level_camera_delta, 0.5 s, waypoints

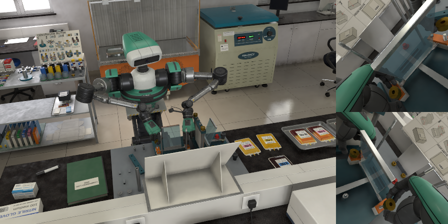R -113 1069 1408, 0 100 -1, 66 0 -75, 20, tips 15 28 124, 24 64 126, 6 64 125, -10 43 56, -22 42 51. L 70 1099 1446, 5 100 -2, 5 1 100, 34, tips 15 -22 125, 24 -71 125, 7 -71 126, -10 -40 66, -21 -39 59. Base. Camera 1187, -2 52 85, 100 4 0

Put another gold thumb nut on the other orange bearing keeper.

R502511500500499500485t501512497i499494498m500495498r500500500l500500500 L500499500500500500500t500500500i500500500m500500500r500500500l500500500 B500500500
